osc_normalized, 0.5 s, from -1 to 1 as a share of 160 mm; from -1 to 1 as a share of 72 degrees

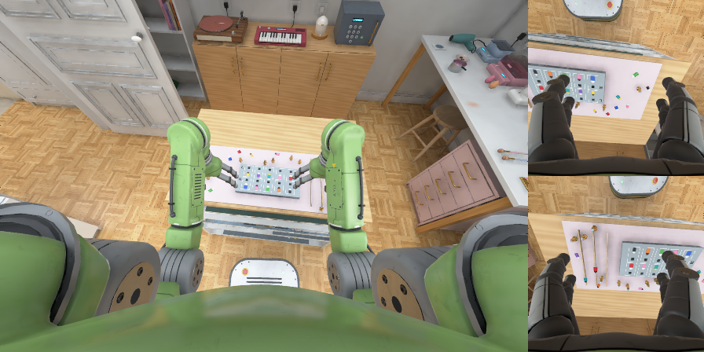R 407 -181 231, 6 0 -100, 0 100 0, 126, tips 18 -74 147, 18 74 147, -18 74 147, -18 -74 147. L 406 179 233, 7 0 -100, 0 100 0, 126, tips 18 74 147, 18 -74 147, -18 -74 147, -18 74 147. Base. Camera 97 -5 827, 49 1 -87, 2 -100 0

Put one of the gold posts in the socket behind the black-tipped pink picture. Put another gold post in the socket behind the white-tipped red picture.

[0.002, 0.032, 0.005, -0.005, 0.000, 0.000, -1.00, 0.000, 0.000, 0.000, 0.000, 0.000, 0.000, 0.000, 0.000, 0.000, 0.000, 0.000, 0.000, 0.004, 0.032, -0.007, -0.005, 0.000, 0.000, -1.00, 0.000, 0.000, 0.000, 0.000, 0.000, 0.000, 0.000, 0.000, 0.000, 0.000, 0.000, 0.000, 0.044, 0.186, -0.074]
